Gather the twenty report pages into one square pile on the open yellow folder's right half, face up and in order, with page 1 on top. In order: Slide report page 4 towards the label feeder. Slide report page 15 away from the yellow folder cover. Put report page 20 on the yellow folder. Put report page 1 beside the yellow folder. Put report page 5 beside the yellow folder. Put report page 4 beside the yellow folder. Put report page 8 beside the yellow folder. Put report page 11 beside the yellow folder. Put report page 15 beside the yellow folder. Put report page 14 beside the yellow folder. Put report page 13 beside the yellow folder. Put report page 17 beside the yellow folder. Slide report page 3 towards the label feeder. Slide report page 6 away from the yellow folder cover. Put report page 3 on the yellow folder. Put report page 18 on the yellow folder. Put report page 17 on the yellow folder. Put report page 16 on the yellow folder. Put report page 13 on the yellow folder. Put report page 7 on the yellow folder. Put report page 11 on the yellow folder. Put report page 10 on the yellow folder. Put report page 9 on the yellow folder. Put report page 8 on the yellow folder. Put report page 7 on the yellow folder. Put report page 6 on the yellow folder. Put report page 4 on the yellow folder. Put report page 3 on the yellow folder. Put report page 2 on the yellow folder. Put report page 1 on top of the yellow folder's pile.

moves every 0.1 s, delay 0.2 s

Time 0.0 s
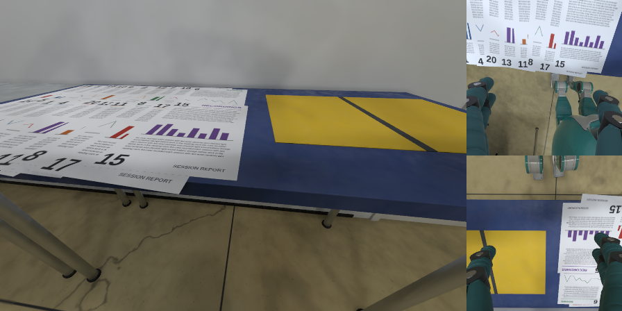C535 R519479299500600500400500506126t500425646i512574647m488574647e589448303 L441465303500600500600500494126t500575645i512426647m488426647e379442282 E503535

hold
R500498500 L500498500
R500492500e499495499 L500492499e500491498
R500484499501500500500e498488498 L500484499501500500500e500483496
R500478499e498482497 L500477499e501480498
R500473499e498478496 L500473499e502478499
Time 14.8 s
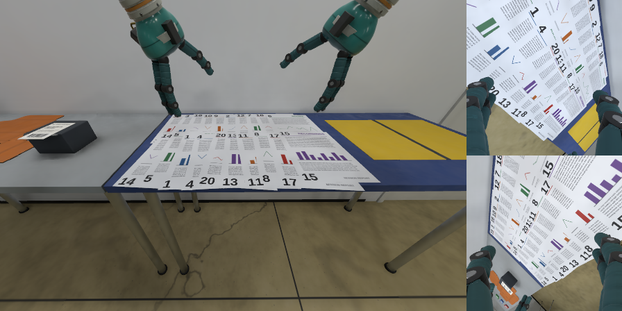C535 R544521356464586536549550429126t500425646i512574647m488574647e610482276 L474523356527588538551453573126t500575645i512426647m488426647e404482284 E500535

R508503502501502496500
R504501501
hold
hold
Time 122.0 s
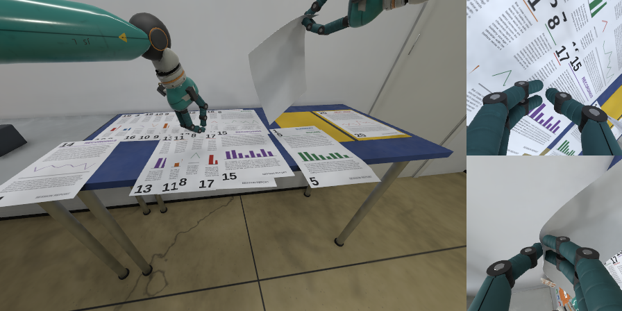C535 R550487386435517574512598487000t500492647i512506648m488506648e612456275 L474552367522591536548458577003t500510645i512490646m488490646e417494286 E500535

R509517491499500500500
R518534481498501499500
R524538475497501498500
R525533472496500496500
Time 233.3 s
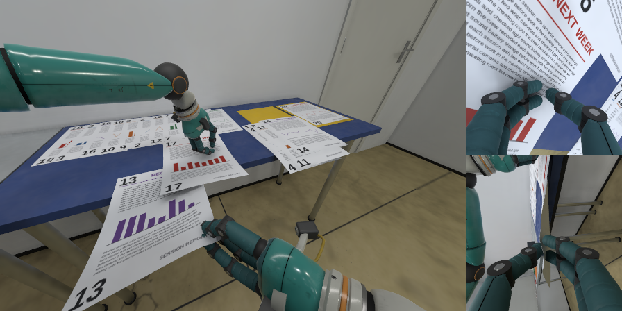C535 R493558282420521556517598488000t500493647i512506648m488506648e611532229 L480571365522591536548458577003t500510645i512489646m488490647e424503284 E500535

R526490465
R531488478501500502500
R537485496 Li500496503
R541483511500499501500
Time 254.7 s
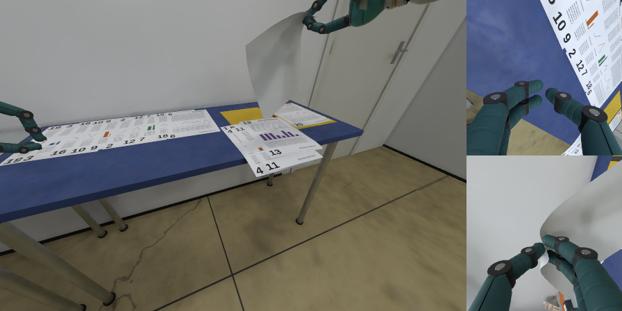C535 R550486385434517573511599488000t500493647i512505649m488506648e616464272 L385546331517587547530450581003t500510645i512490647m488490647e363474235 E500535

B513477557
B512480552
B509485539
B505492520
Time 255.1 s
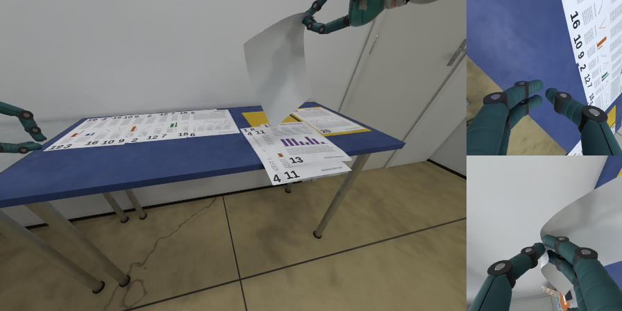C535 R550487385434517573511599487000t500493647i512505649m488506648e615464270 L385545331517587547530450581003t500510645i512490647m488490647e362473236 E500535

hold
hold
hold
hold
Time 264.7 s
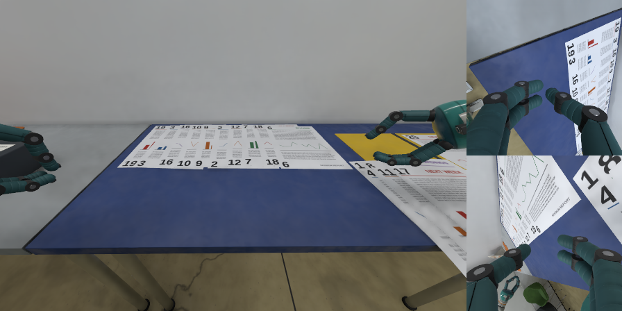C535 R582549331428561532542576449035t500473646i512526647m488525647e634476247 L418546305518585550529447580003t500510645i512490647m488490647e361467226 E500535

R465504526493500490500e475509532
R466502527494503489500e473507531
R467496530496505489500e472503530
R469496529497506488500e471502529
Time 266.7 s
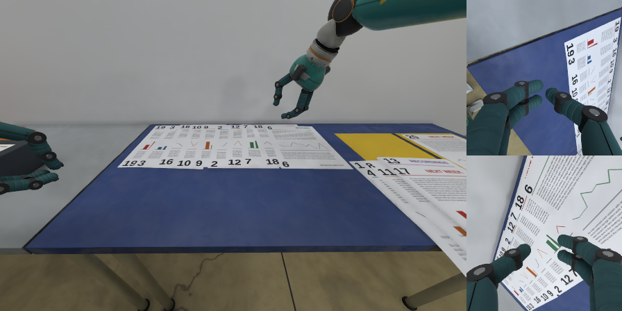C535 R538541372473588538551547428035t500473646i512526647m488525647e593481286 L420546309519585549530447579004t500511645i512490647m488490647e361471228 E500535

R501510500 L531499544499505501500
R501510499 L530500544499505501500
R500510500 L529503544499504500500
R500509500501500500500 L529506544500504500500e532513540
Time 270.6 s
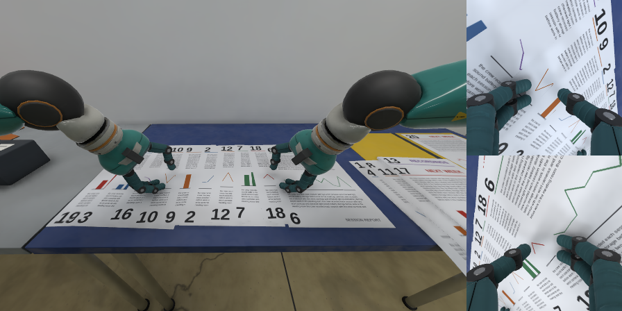C535 R530568325473588539551547429034t500473646i512524647m488524647e611497270 L456568326527588539550453572035t500527646i512475646m488475646e384505257 E500535

R495503462i500506501 L494503463
R494502464m500508501 L494502464i500495502
R495502470 L495502471
R497503479 L496502479
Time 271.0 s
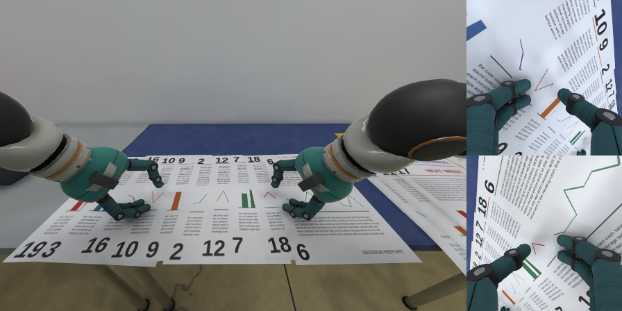C535 R528568309473588539551548429035t500473646i512525647m488525646e614501265 L453568310527588539550453572035t500527646i512475646m488475646e377505248 E500535

R499503489 L498502489
L499503496
R500503498m500506502 Lm500496501
hold
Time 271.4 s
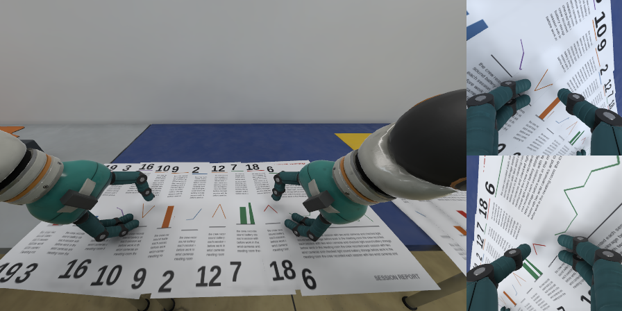C535 R527568302473588539551548429036t500473646i512526647m488526646e615503262 L452568303527588539550453572035t500527646i512475647m488474647e374504242 E500535

hold
R500502497 L499502499m500496501
R500502496m500506502
R500502496
R500502496i500504500m500505501
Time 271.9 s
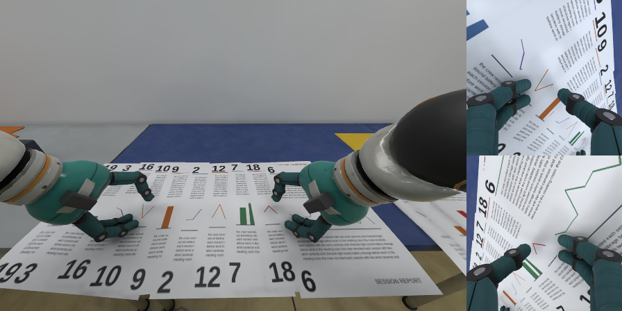C535 R526568301473588539551547428036t500473646i512526647m488526647e615503262 L452568303527588539550453572035t500527646i512475647m488474647e373504242 E500535

Li500494501m500497501
Ri500503500
hold
Ri500502500
R501500499m500504501 L500500499
R501490499 L500490499i500495500
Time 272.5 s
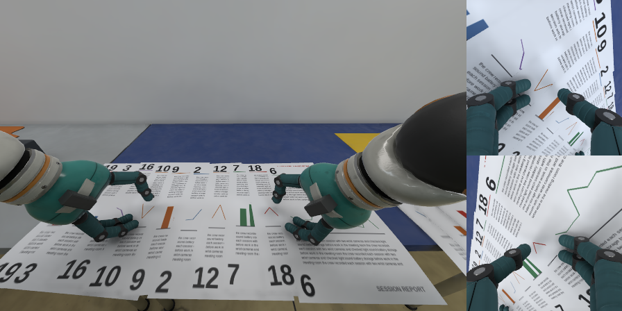C535 R526568300473588539551547428036t500473646i512527647m488526647e615504262 L452568303527588539550453572036t500527646i512474647m488474647e373504242 E500535

R500478500t500505500i500497501m500497501 L500479502t500496500i500503500m500504500
R497472501502499503500i500489500m500494499 L504472512t500495500i500506499m500507499
R494474502505497506500t500505500m500492499 L508473523499500501500t500495500m500507499
R492483503508495508500t500505500i500494500m500492499 L513482536t500495500i500506499m500506499
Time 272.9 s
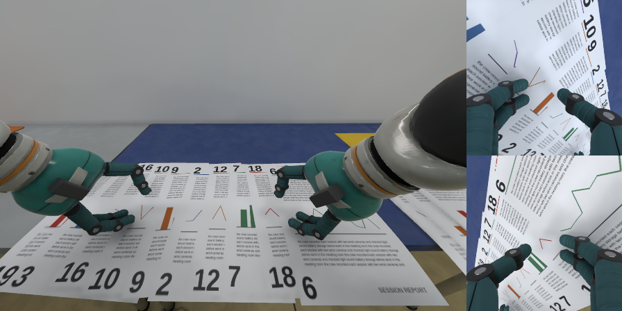C535 R526561300472588539551548429035t500476646i512527647m488527648e616501263 L452562303527588539550453573035t500525646i512473647m488474647e373501243 E500535

R490492504510493511500i500497500 L516492548499499500500t500495500i500505500m500505500
R488497504511492512500t500502499i500498499m500498499e510504483 L518497552499498500500t500495500i500505500m500505500
R488498504511492512500t500503499i500496499m500498499e508507483 L519497552499499501500t500495500i500505500m500505500
R488498504511493512500t500501500i500499500m500498500e507515479 L519497552499499501500t500495500i500505500m500505500
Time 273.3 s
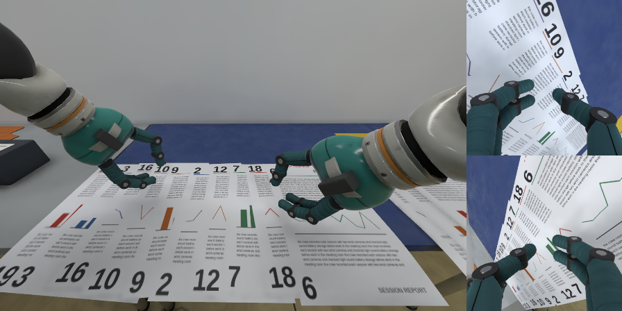C535 R522554301457577547549563440021t500481646i512518647m488519647e619500259 L458555321526589538550454574021t500519645i512479647m488481647e379501255 E500535

R488500503511493512500e505523475 L518499551499499501500t500495500i500505500m500505500
R488498504512492512500e501529469 L518496552500499501500t500496500i500505500m500505500
R488498504512492512500e498532467 L518497552500498501500t500497500i500505500m500505500
R489498505511493513500e495527472 L518497552499498501500t500499500i500502500m500501500
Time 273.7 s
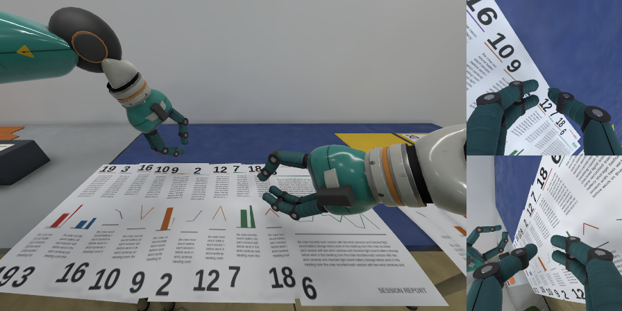C535 R516553303439559552542580457018t500482645i512517647m488517646e622506250 L466554344524590536549457576010t500513645i512485647m488487647e395502271 E500535

R488499505511493513500e494522480 L517498549t500497499i500502499m500502499
R488498505512493512500e492517487 L510498530t500499500i500502500m500501500
R489499504511493511500e492514492 L503501510t500498499i500502499m500502499
R493498502507496507500
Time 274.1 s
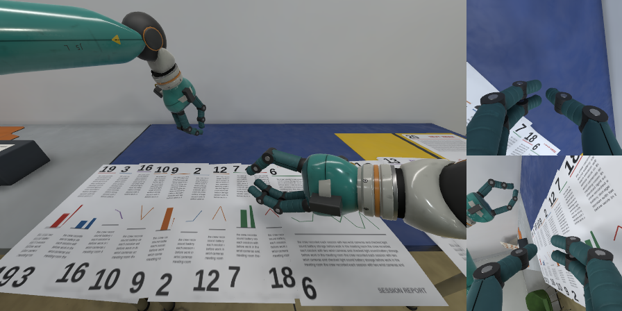C535 R510551305424537553529593477018t500482645i512517647m488517647e620518239 L474552365523591535548459577004t500510645i512489646m488490646e414498284 E500535

R497500500502499503500 Lt500501500i500501500m500500501
Lm500500501
hold
hold
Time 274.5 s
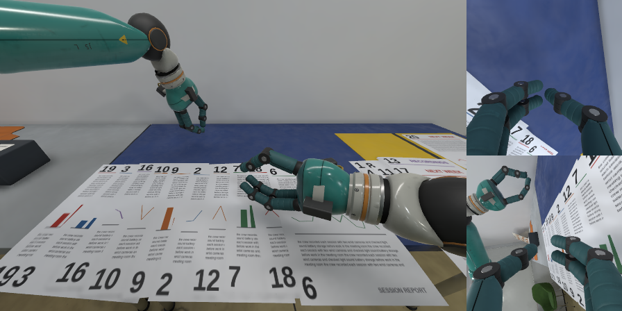C535 R508551306418526552521597486018t500482645i512517647m488517647e618522237 L474552366522591535548458577003t500510645i512490646m488490647e417498285 E500535

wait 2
R500501499 L499500499
hold
R500500500
hold
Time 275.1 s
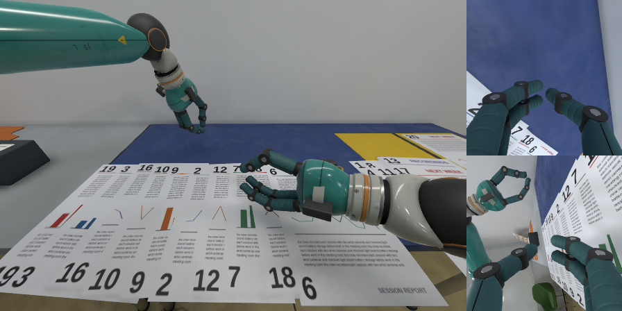C535 R508551306418526552521597486018t500482645i512517647m488517647e618522237 L474552366522591536548458577003t500510645i512490646m488491647e417498285 E500535

hold
B499501499
B495504496
B491509492
B486514488
L499500499 B481519485
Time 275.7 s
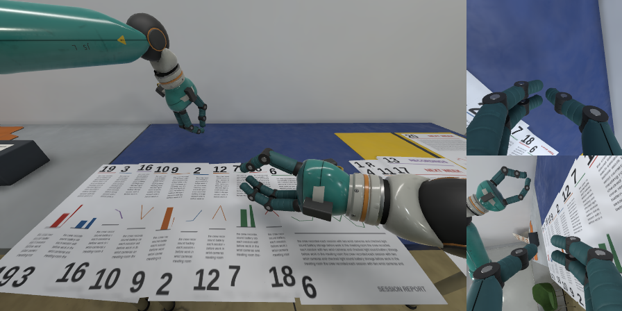C535 R507551306418526552521597486018t500482645i512517647m488517647e618522236 L474553366522591535548458577003t500510645i512490646m488491647e416498284 E500535

B477523481
B474527477
B472530475
B469532473
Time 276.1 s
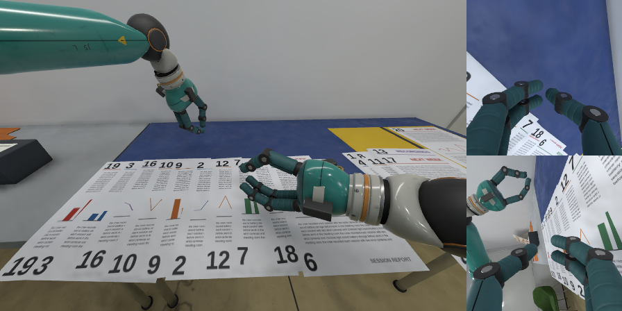C535 R508551306418526552521597486018t500482645i512517647m488517647e618522237 L474553366522591535548458577003t500510645i512490646m488491647e416498285 E500535

B467534471
B465536469
B464538469
B464538469
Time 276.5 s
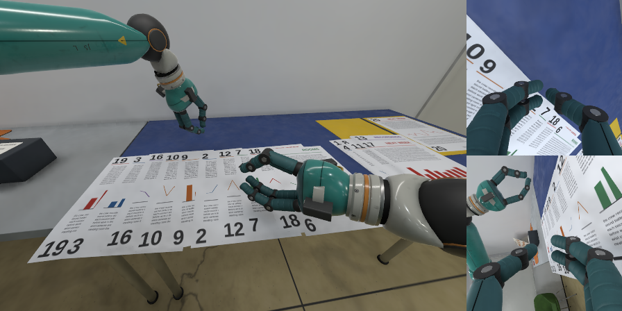C535 R508551306418526552521597486018t500482645i512517647m488517647e618522237 L474553366522591535548458577003t500510645i512490646m488491647e417498285 E500535

B465537469
B466536470
B468534471
B469531473
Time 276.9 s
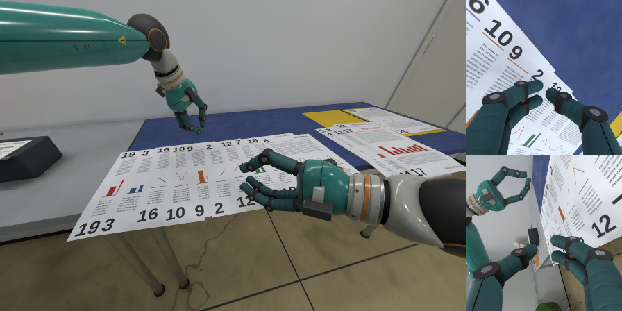C535 R508551306418526552522597486018t500482645i512517647m488517647e618522237 L474553366522591536548458577003t500510645i512490646m488491647e417498285 E500535

B472528476
B475525479
B479522481
B483518485
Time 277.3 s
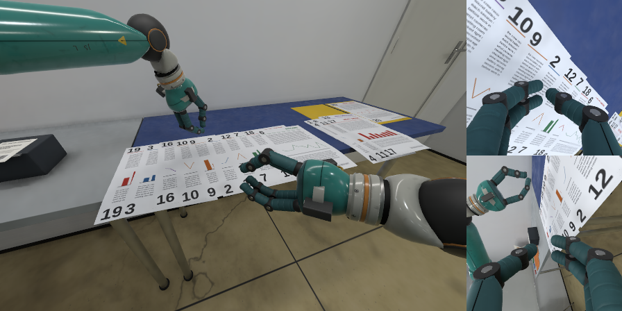C535 R508551306418526552522597486018t500482645i512517647m488517647e618522237 L474553366522591536548458577003t500510645i512490646m488491647e417498285 E500535

B487513489
B492508493
hold
hold
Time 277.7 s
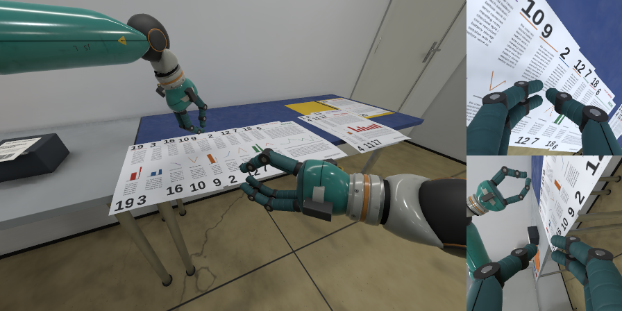C535 R508551306418526552522597486018t500482645i512517647m488517647e618522237 L474553366523591536548458577003t500510645i512490646m488491647e417498285 E500535

hold
hold
hold
R500521499
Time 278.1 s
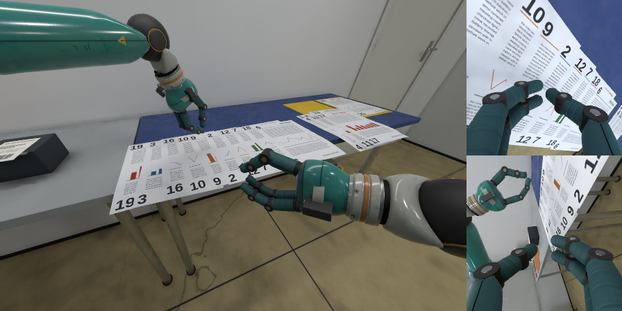C535 R508551306418526552521597486018t500482645i512517647m488517647e618522236 L474553366522591535548458577003t500510645i512490646m488491647e416498284 E500535

R500543499 L501503500
R499551498500501500500 L506515499
R500551498 L511526497
R500550498e483514501 L511533497
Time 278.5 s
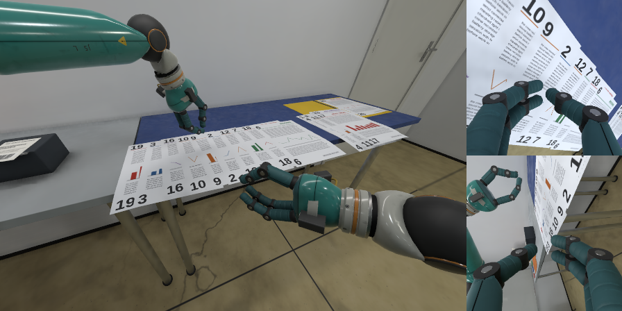C535 R507560306418526552521597486018t500482645i512517647m488517647e615525235 L474553366522591535548458577003t500510645i512490646m488491647e417498285 E500535

R499549500500501500500e483509510 L508533498501501500500
R494543505e479508516 L503524499
R488537510501501499500e474509520 L501515500
R478526519e468509524 L500508500
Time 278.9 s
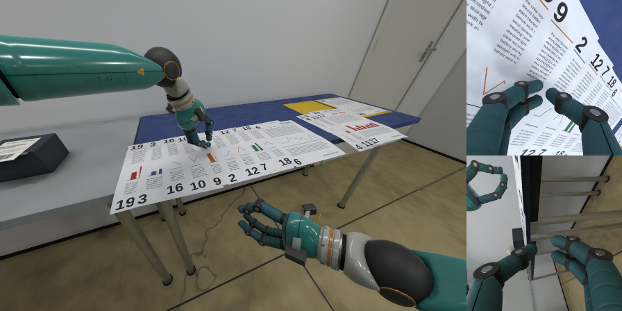C535 R507582305419525552521597485018t500482645i512517647m488517647e608532235 L478566365523591536549458576003t500510645i512490646m488491647e422504284 E500535

R471516527e464508526 L500505499
R471507532 Lm500499500
R475503534
R479500536 Li500499501
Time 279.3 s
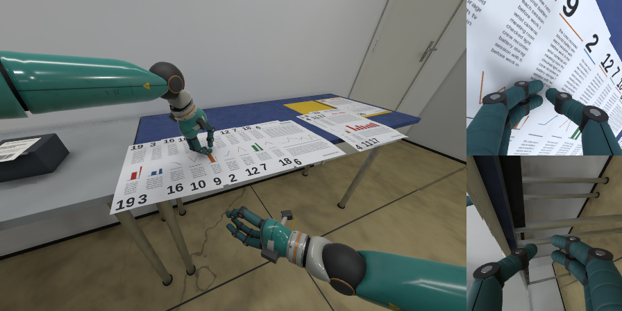C535 R498594313419525553521597487018t500482645i512517647m488517647e594535246 L478570365523591536549458576003t500510645i512491646m488491647e423505283 E500535

R482496533
R489479520
R496461507 Lm500498500
R501455500
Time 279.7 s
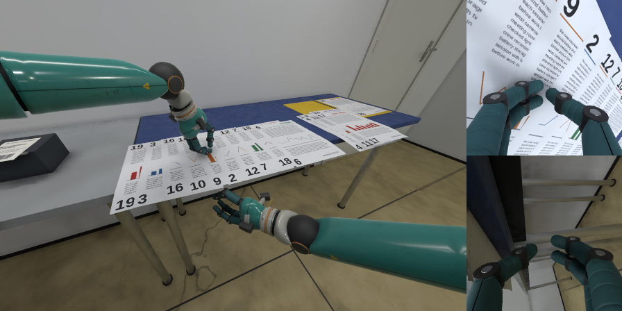C535 R488595328419525553521597486018t500482645i512517647m488517647e580533259 L478570365523591536549458576002t500510645i512491646m488491646e423505283 E500535

R500458499
R496473498 Li500498501m500498501
R491488496
R486497492
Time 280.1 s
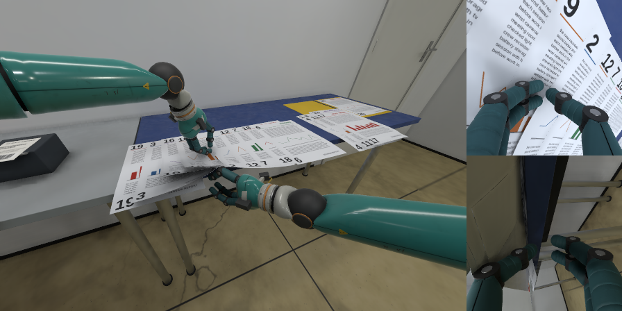C535 R487577330419526553522597486018t500482645i512517647m488517647e589531257 L478570365523591536549458576002t500510645i512491646m488491646e423505283 E500535

R483500490 Lm500498501
R484501490
R487501492 Li500497501
R492501495
